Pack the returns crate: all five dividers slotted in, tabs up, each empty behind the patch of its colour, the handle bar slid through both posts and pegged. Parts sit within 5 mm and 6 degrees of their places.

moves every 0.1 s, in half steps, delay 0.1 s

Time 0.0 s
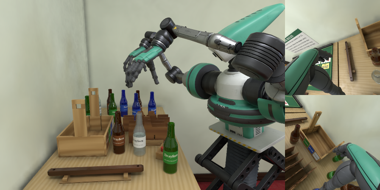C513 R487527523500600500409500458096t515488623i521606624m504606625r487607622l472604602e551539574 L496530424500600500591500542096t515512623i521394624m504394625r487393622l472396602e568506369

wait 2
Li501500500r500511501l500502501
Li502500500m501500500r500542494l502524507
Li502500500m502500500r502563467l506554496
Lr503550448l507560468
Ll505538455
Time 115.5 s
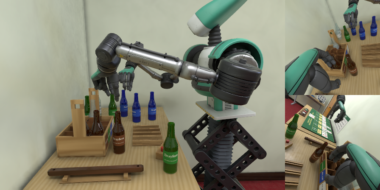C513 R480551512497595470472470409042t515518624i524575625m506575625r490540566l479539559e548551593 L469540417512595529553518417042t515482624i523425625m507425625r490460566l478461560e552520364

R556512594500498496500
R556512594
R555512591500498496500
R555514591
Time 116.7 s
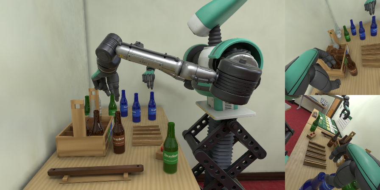C513 R511559566501594467472469409042t515518624i524575625m506575625r490540566l479539559e589556599 L469540417512595529553518417042t515482624i523425625m507425625r490460566l478461560e552520364

hold
R500500500501500498500
hold
R502502501
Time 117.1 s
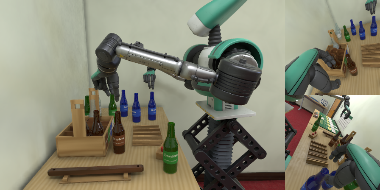C513 R513559568503594467472469409042t515518624i524575625m506575625r490540566l479539559e589556599 L469540417512595529553518417042t515482624i523425625m507425625r490460566l478461560e552520364

R502512501
R502524501
R500540500498500499500
R500550500t500503500i500498500m500497500
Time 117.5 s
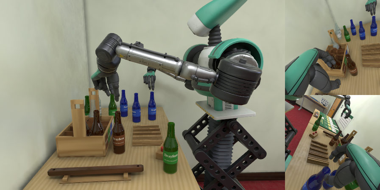C513 R513563568503594467472469409042t515518624i524575625m506575625r490540566l479539559e591558597 L469540417512595529553518417042t515482624i523425625m507425625r490460566l478461560e552520364

R503544499t500509500i500492500m500491500
R502532501t500512500i500489500m500488500
R500516500t500511500i500488500m500488500
Rt500508500i500495500m500494499
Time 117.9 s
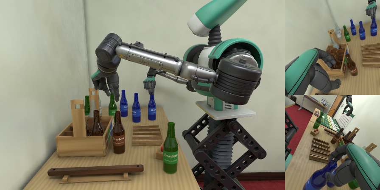C513 R513572568503594466472469409024t515527624i524567625m507566626r490540566l479539559e592560596 L469540417512595529553518417042t515482624i523425625m507425625r490460566l478461560e552520364

Rt501503499i499499499m500497498
R500502500501500498500t502513496i498495498m499493496r500500498l500501498
R500500500t503522492i498489496m499488494r500500497l501500497
R500496500t502523492i498488496r500500497l501501497
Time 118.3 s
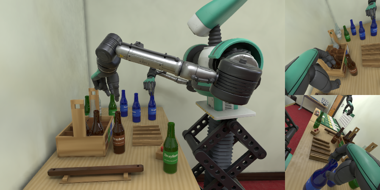C513 R513572568503594467472469409023t515528624i524566625m506565626r490540566l478539559e592559596 L469540417512595529553518417042t515482624i523425625m507425625r490460566l478461560e552520364

R500490500t502523492i498486496m500486495r500500497l501501498
R499484497i498487496r500500497l501500498e500492506
R497478486500502500500i498488497r500500497l500500498e500494506
R492472471500506500500r500500497l500500498e499496504
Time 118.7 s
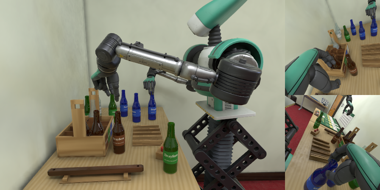C513 R513570568504594467472469409020t516528624i524564625m506564625r490540562l479540556e592559596 L469540417512595529553518417042t515482624i523425625m507425625r490460566l478461560e552520364

R483464449500512500500e495500502
R477462431500516500500t501524491m499488495r500501497l500501498e488498504
R466462421500520500500
R455462417499522502500
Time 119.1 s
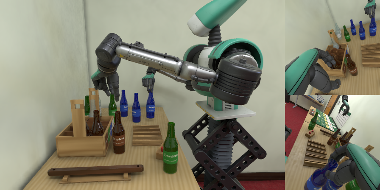C513 R510564558502594467465470411020t516528624i524564625m506563625r490540558l479540553e590558597 L469540417512595529553518417042t515482624i523425625m507425625r490460566l478461560e552520364

R445462419499522502500r499501499l500501498
R437462423499522502500
R432460425500522500500
R429460426499522502500t500524492r500502499
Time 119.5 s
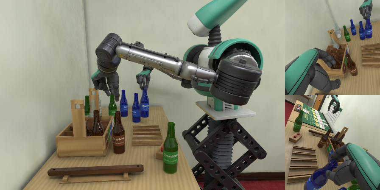C513 R497555539496595468450471419020t515529624i524564625m505563625r490541556l478542551e576549603 L469540417512595529553518417042t515482624i523425625m507425625r490460566l478461560e552520364

R429462433499522502500
R428464436499522502500e412482488
R426464436499524502500e403516463
R423462432499524502500
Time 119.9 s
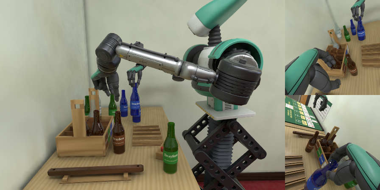C513 R483549526493595470439472426020t514528624i524564625m505563625r490543556l478542550e563542604 L469540417512595529553518417042t515482624i523425625m507425625r490460566l478461560e552520364

R423462432499522502500
R420460434499522502500
R420462435502522501500
R419464437502524501500
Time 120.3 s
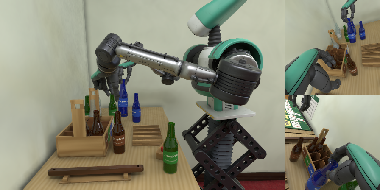C513 R467541512488595471428472437020t514528624i524564625m505563625r490543556l478542550e541546592 L469540417512595529553518417042t515482624i523425625m507425625r490460566l478461560e551520364

R418464439499524502500
R417466443499524502500
R413468448502524501500
R410470451502524501500
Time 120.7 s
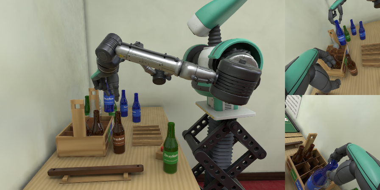C513 R449534499484595474418473450020t514528624i524564625m505563625r490543556l478542550e524542576 L469540417512595529553518417042t515482624i523425625m507425625r490460566l478461560e552520364

R406476460499524502500
R402482470499526502500
R402494482501524503500
R407508491502522501500
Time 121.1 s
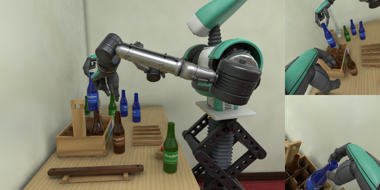C513 R426529490480596478410474467020t514528624i524564625m505563625r490543556l478542550e512531556 L469540417512595529553518417042t515482624i523425625m507425625r490460566l478461560e552520364

R422522496502520501500
R442528500501514503500
R467526503501508503500
R487520501499504502500
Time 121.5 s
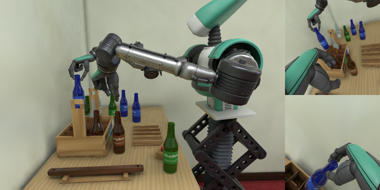C513 R411535489478596481406474477020t514528624i524564625m505563625r490543556l478542550e510527547 L469540417512595529553518417042t515482624i523425625m507425625r490460566l478461560e552520364

R496516500
R499512502
R502508501
R502508501
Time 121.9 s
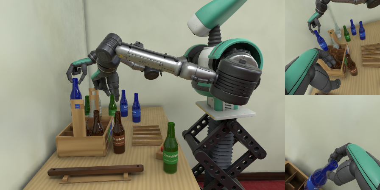C513 R410538489478596481406474478020t514528624i524564625m505563625r490543556l478542550e510529547 L469540417512595529553518417042t515482624i523425625m507425625r490460566l478461560e552520364

hold
hold
hold
hold
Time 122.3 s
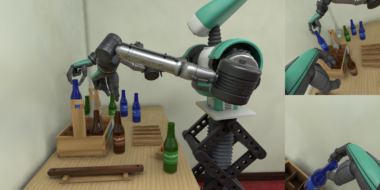C513 R410539489478596481406474478020t514528624i524564625m505563625r490543556l478542550e510530547 L469540417512595529553518417042t515482624i523425625m507425625r490460566l478461560e552520364

R500502500
R502506501
R503508499
R503510499
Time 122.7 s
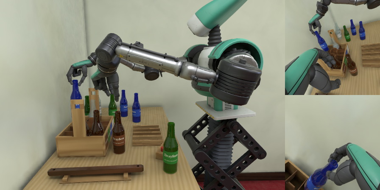C513 R410540489478596481406474478020t514528624i524564625m505563625r490543556l478542550e510530547 L469540417512595529553518417042t515482624i523425625m507425625r490460566l478461560e552520364

R503522499
R502534501
R502548501
R500558500
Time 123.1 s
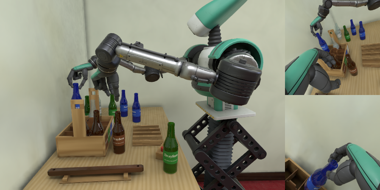C513 R410546489477596481406474478020t514528624i524564625m505563625r490543556l478542550e512534548 L469540417512595529553518417042t515482624i523425625m507425625r490460566l478461560e552520364

R500570500501500498500
R498574499e506522500
R499568497501500498500
R500556500501500498500t502519494i499492497m500491497
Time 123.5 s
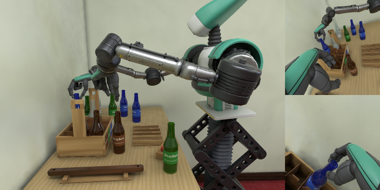C513 R410562489479596482406475478020t514528624i524564625m505563625r490543556l478542550e513540548 L469540417512595529553518417042t515482624i523425625m507425625r490460566l478461560e552520364

R500542500t500507498i500497499m500497499
R501526498t500499500i500501500m500501500
R503510499t500499500i500501500m500501500
R502502501t500499500i499502500m500502500
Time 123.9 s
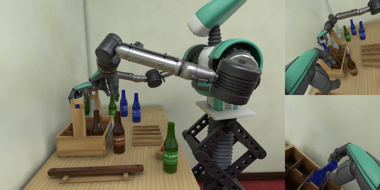C513 R410570489479596482406476478023t513526624i524565625m505565626r490543556l478542550e514542547 L469540417512595529553518417042t515482624i523425625m507425625r490460566l478461560e552520364

Rt500498500i500502500m500502500
Rt500495500i500506500m500506499r500499501l500499501
Rt501495500i500507500m501507499r500499502l501497503
Rt501497500i500504500m501505500r500498506l500499504
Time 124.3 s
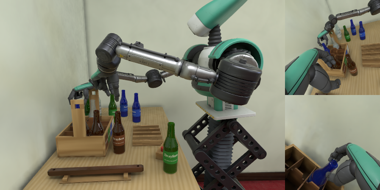C513 R410570489479596482406475478031t513523624i524570625m505569625r490542556l478541551e514542547 L469540417512595529553518417042t515482624i523425625m507425625r490460566l478461560e552520364

Rt501499500m501502500r500499504l500499503
R500498500r500499507l500499506
R500486500l501499504
R500472500r500499503l501500504
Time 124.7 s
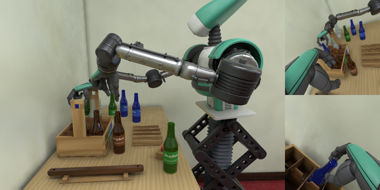C513 R410570489479596482406476478036t514521624i524572625m506573625r490541562l478539556e514542547 L469540417512595529553518417042t515482624i523425625m507425625r490460566l478461560e552520364

R500460506502500501500r500500502
R498454516503500499500t501497500i500503500m500503500r500500501
R493446536504502500500
R489442558509502499500
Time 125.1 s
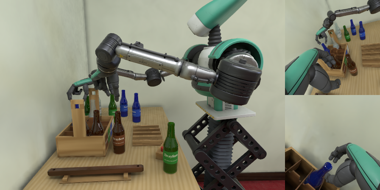C513 R410561491480596483405476478039t515520624i524574625m506574625r490540566l479539560e513538549 L469540417512595529553518417042t515482624i523425625m507425625r490460566l478461560e552520364

R487440574513500500500t500499500
R487442580513500499500
R491452586513502499500
R498464591515502499500
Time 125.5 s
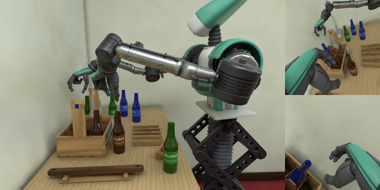C513 R406549508480598492405478477042t515518624i524575625m506576625r490540566l479539560e512531554 L469540417512595529553518417042t515482624i523425625m507425625r490460566l478461560e552520364

R504484596518502498500
R510502598520502499500e514496552
R515514597519502501500e521506557
R517522596517502500500e524510554
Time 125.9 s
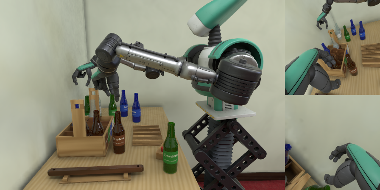C513 R408547529480598505405482475042t515518624i524575625m506576625r490540566l479539560e515530565 L469540417512595529553518417042t515482624i523425625m507425625r490460566l478461560e552520364

R517526596516502497500e526510550
R515528596515502499500e525508548
R513530595513502499500
R513526595513502499500
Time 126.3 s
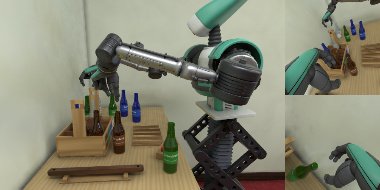C513 R411552547480597516404485475042t515518624i524575625m506576625r490540566l479539560e519532573 L469540417512595529553518417042t515482624i523425625m507425625r490460566l478461560e552520364

R515528591513502499500
R514526587511502500500
R511522566509500499500
R507514543506500500500
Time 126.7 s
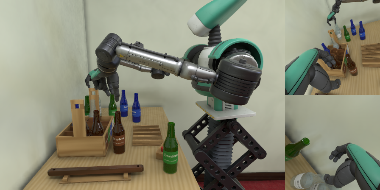C513 R413558567481595525404487475042t515518624i524575625m506576625r490540566l479539560e525534582 L469540417512595529553518417042t515482624i523425625m507425625r490460566l478461560e552520364

R503506520
R500500506
hold
hold
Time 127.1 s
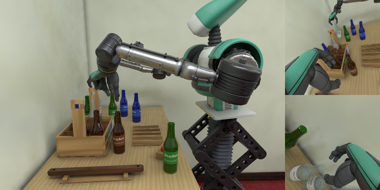C513 R414559574481594527404488474042t515518624i524575625m506576625r490540566l479539560e527534584 L469540417512595529553518417042t515482624i523425625m507425625r490460566l478461560e552520364

hold
hold
R503512499
R504526500
R504542500
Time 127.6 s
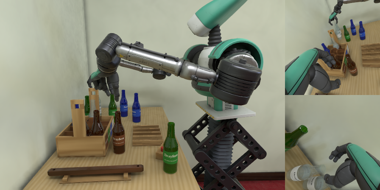C513 R415562573481594527404488474042t515518624i524575625m506576625r490540566l479539560e527535584 L469540417512595529553518417042t515482624i523425625m507425625r490460566l478461560e552520364

R504552500t500503500i500497500m500498500
R502546501t500508500i500492500m500492500
R502532501t500512500i500488500m500488500
R500516500t500511500i500488500m500488500
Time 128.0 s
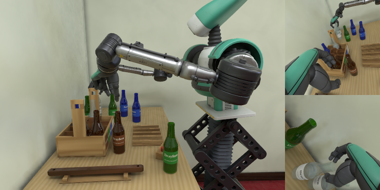C513 R415571573481594527404488474028t515525624i524568625m506568625r490540566l479539560e529539584 L469540417512595529553518417042t515482624i523425625m507425625r490460566l478461560e552520364

Rt500508500i500495500m500495500
Rt500503499i499498499m500498499
R502502501t502513496i498494498m500494497r500500498l500500498
R502500501t503522492i498489496m499489495r500500497
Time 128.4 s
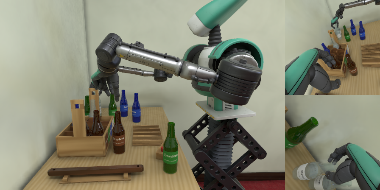C513 R415572573481594527404488474022t515528624i524565626m506566625r490540566l479539559e529539584 L469540417512595529553518417042t515482624i523425625m507425625r490460566l478461560e552520364

R500496500t503524491i498488496m499488495r500500497l501500497
R500488500t503524492i498486496m499486495r500500497
R500476500r500500497l501501498
R500454500m500487495r500500497l500500498
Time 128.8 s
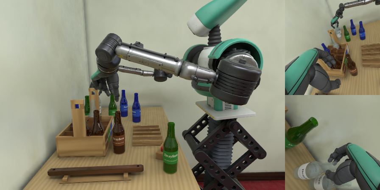C513 R415571573481594527404488474020t516529624i524564625m505564625r490540562l479539556e529539584 L469540417512595529553518417042t515482624i523425625m507425625r490460566l478461560e552520364

R501434498t501524491m500488495r500500497l500500498
R501412496
R502400494t500525491r500501497l500501498e485458501
R503392493
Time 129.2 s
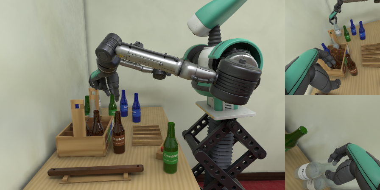C513 R415553573481594527404488474020t517529624i524564626m505564625r490540559l479540554e526532584 L469540417512595529553518417042t515482624i523425625m507425625r490460566l478461560e552520364

R503390493500498500500
R503388486r499501499l500501498
R503390480500498500500
R504392472500496500500
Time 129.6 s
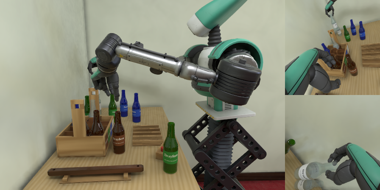C513 R415530570480594527404488473020t516529624i524564626m505564625r490542557l478541551e522522581 L469540417512595529553518417042t515482624i523425625m507425625r490460566l478461560e551520364

R504398461500494500500r500501499
R504410444500494500500
R505422429501492498500
R504436416501490498500t500524492
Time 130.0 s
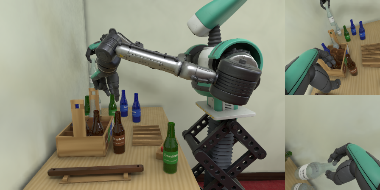C513 R416510559480595526406489468020t516529624i524564626m505564625r490542556l478541551e516512573 L469540417512595529553518417042t515482624i523425625m507425625r490460566l478461560e551520364

R500448404500488500500
R496462398500488500500
R493470395500490500500e485468443
R491478394500490500500e487468439
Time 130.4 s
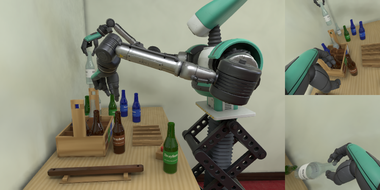C513 R415502537478595524409489461020t515529624i524563626m505564625r490542556l478541551e512504561 L469540417512595529553518417042t515482624i523425625m507425625r490460566l478461560e552520364

R489482393500490500500
R486494394500488500500
R487502399499486502500
R487520416500482500500
